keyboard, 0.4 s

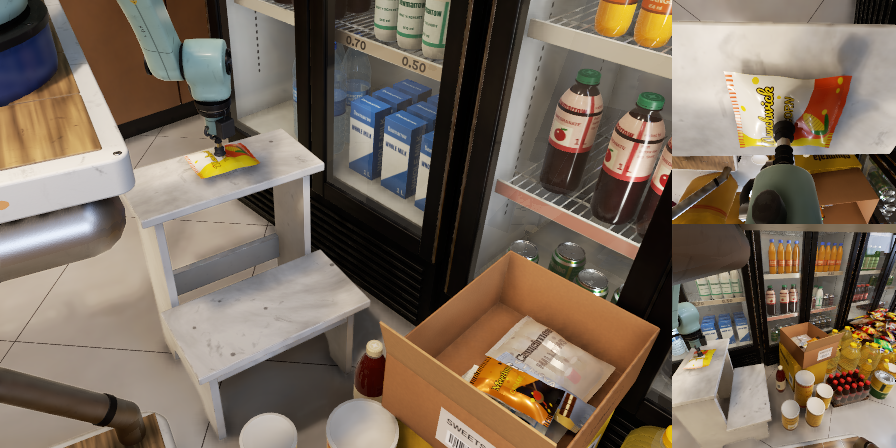R -230 607 1052, 0 100 3, 68 -3 73, 40. Camera 1145, 1 60 80, 100 -1 0

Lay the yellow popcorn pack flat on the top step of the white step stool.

> d1 r4
